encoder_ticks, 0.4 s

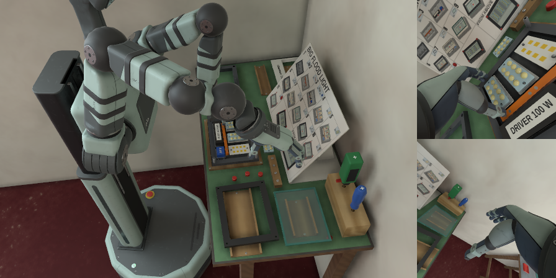R joints 170 -14 -36 98 -43 -35 11, 496 -265 1223, 0 0 -100, 100 0 0, 81, tips 13 -10 103, 18 89 104, 3 90 105, -11 90 102. L joints 126 -9 14 139 30 43 39, 380 187 826, -3 4 -100, -98 -18 2, 76, tips 12 5 104, 20 -83 105, 6 -83 106, -8 -34 55. Torso joints 713. Base. Camera 450 -748 1869, -12 63 -77, 99 10 -8
3981,1889,1643,3167,1553,1644,2175,81,13,-10,103,18,89,104,3,90,105,-11,90,102,3477,1940,2207,3631,2393,2538,2491,76,12,5,104,20,-83,105,6,-83,106,-8,-34,55,713,0,0,2048

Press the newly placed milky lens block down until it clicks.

3981,1889,1643,3167,1553,1645,2175,81,13,-10,103,18,89,104,3,90,105,-11,90,102,3493,1986,2192,3588,2352,2495,2401,76,12,5,104,20,-83,105,5,-83,106,-8,-34,56,713,0,0,2048
